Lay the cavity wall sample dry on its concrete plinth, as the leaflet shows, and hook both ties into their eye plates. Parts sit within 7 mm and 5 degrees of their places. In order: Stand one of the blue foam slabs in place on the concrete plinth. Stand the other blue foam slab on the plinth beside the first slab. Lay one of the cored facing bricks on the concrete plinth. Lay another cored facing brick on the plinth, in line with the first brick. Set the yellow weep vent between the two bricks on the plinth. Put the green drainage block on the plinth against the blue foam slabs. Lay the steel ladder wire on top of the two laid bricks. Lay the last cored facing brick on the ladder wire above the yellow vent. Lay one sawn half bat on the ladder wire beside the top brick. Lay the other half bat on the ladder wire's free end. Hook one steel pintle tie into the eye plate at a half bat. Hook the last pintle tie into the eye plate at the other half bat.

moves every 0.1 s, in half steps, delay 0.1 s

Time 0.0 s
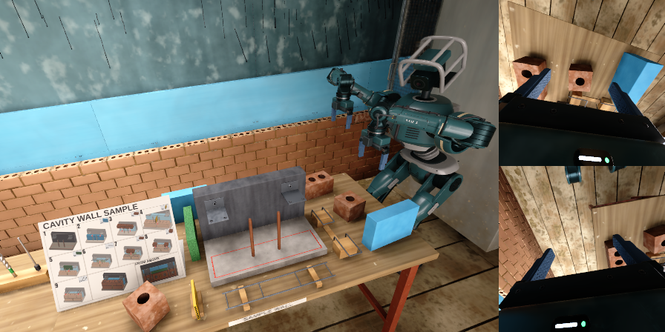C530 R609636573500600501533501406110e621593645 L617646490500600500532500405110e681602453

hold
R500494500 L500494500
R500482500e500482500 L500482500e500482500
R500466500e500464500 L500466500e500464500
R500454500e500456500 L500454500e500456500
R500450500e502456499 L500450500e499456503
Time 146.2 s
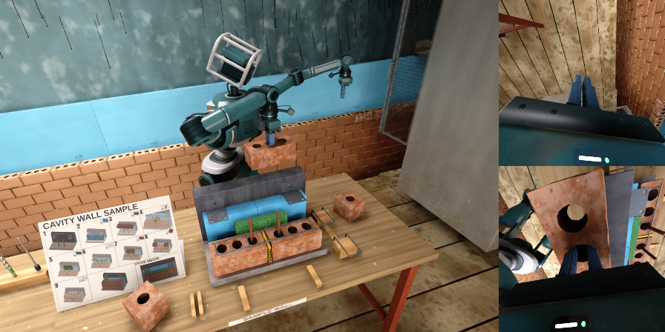C530 R512620490499600500532500405018e450583452 L639630663499600500515500599005e567596673

R469470405e451530497
R482480399e462526498
R491488395500504500500e478522498
R498494395
R498498397497504499500
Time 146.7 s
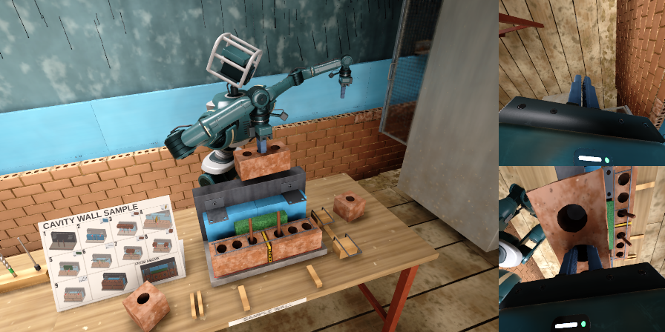C530 R504617463500600501531501405018e437592450 L639630663500600500515500599005e567596673

R498498397497504499500
R498500397
R499506399
R500520405497504499500
R500534416
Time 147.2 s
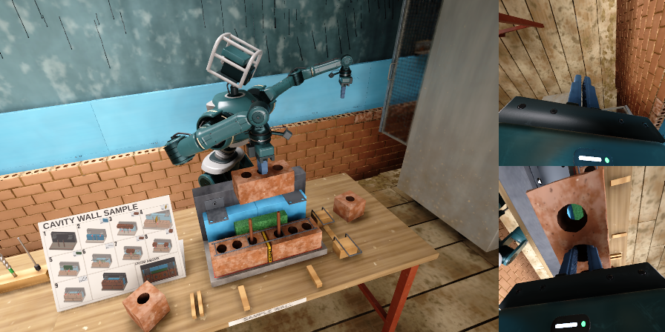C530 R503621435500600501529501404018e436597450 L639630663500600500515500599005e567596673

R500540448498504501500e504502498
R500534480
R502510499
R503490501
R503482501
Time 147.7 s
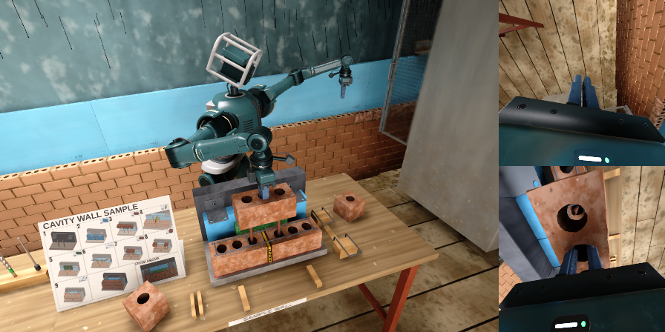C530 R503634422500600500527501404018e436600449 L639630663500600500515500599005e567596673

hold
hold
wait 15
R497492508
R496500510
R495512509
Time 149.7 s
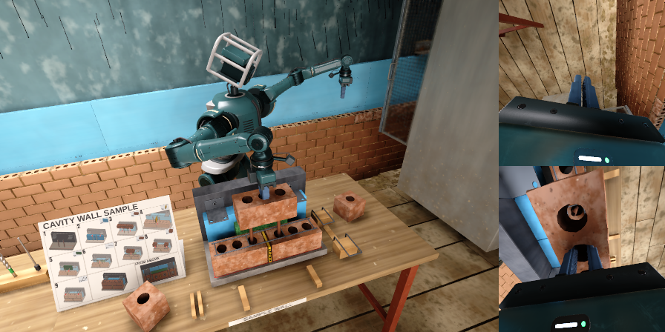C530 R503634422500600500527500404018e436600449 L639630663500600500515500599005e567596673

R497522503
R499534503
R499540503
R499542503
R499538503
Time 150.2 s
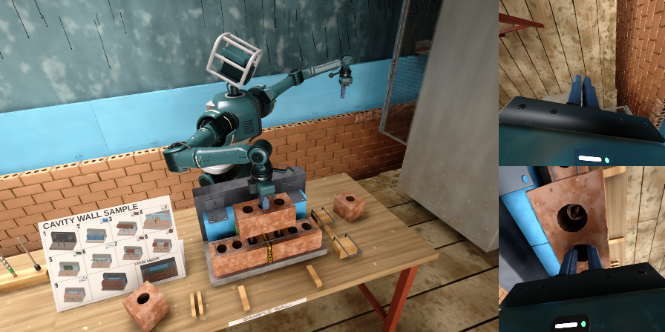C530 R502645423500600500527500404018e433604449 L639630663500600500515500599005e567596673

R499528507
R499514509
R499506507
R498506505
R497508503
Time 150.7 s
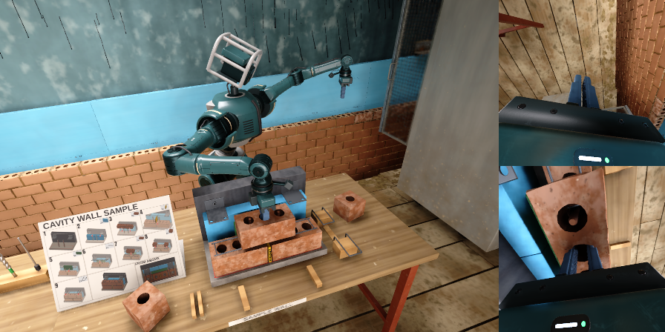C530 R502658423500600500527500404018e432606449 L639630663500600500515500599005e567596673

R500504504
R500502504
hold
hold
hold
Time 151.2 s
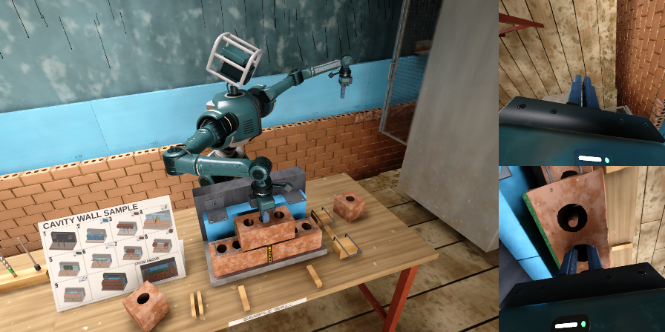C530 R502660424500600500527500404018e432607449 L639630663500600500515500599005e567596673

hold
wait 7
R500502504500500500491
R500502504500500500491
R497502503498500501492
hold
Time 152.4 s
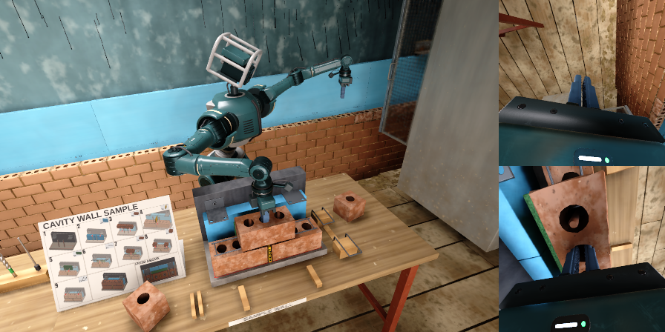C530 R503659424500600500527500404009e432607449 L639630663500600500515500599005e567596673

hold
hold
R501496502
R500474500
R498448496
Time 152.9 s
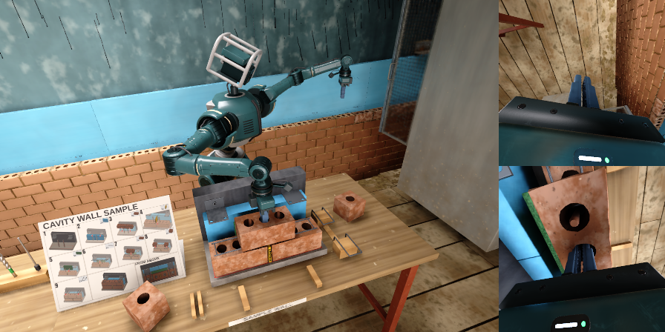C530 R502659424500600499527499404006e431607449 L639630663500600500515500599005e567596673

R494434485501506502500
R488434466500514500500
R480464435500522500500e509480501
R471498410500530500500e514484498
R469524405500534500500
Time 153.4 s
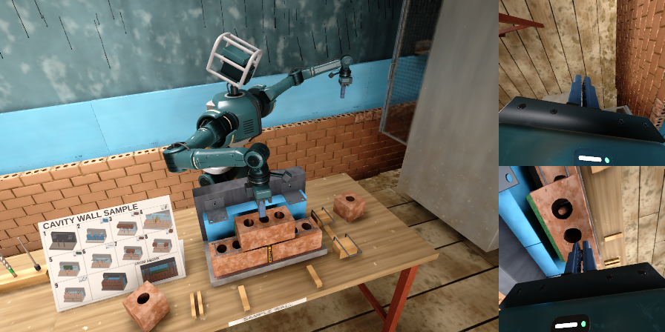C530 R499645416500600500517500401006e433603449 L639630663500600500515500599005e567596673

R469542409500536500500
R472558416500536500500
R476570426498536501500
R480582437498536501500
R485588452498534501500
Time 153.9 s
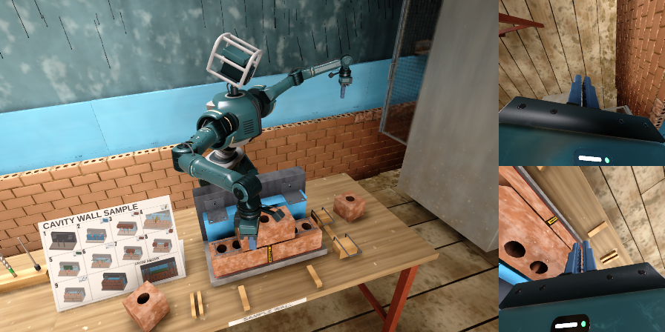C530 R492657392500600501483501401006e441604447 L639630663500600500515500599005e567596673

R491580473498528501500
R496560491499520498500
R499532498499510498500
hold
hold
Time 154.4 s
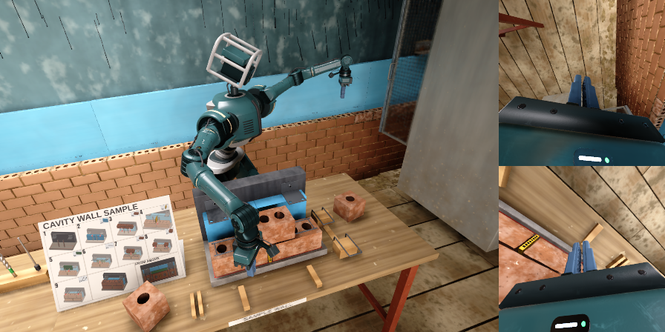C530 R489674386501600501462501408006e446609446 L639630663500600500515500599005e567596673

hold
B499499499
B496494493
B490487483
B484479474
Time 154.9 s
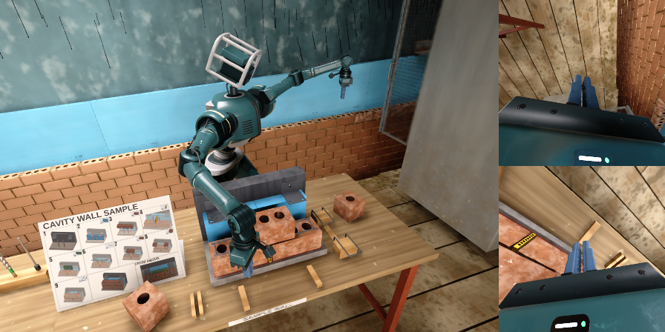C530 R485674385500600500460500408006e444609446 L638631660499600500516500599005e567596672

B480475469
B480475469
B483479474
B489485483
B496493492
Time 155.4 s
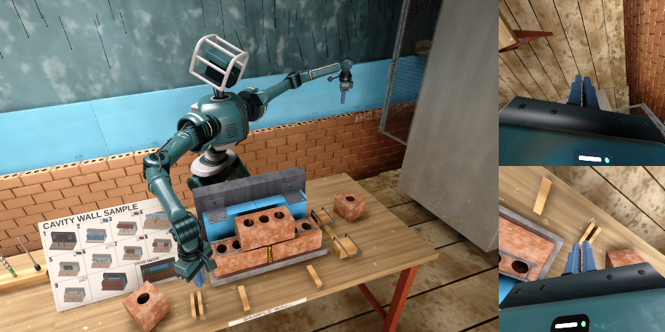C530 R451675379501600500451500413006e415609444 L631630637500600500526500596005e562596655

B497495494
B494489487
B488480478
B485474472
B484473470
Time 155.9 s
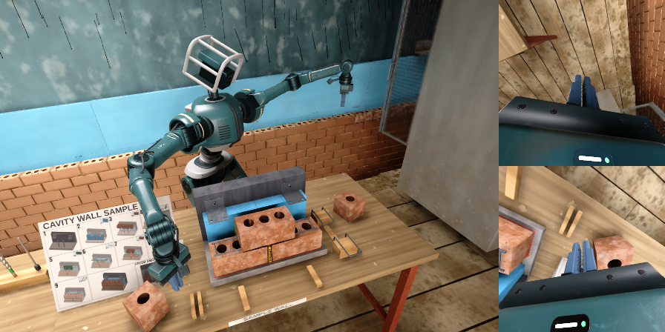C530 R430675376500600500446500416006e402609443 L626630623499600500532500595005e559596647

B485476473
B489482480
B494490489
hold
hold
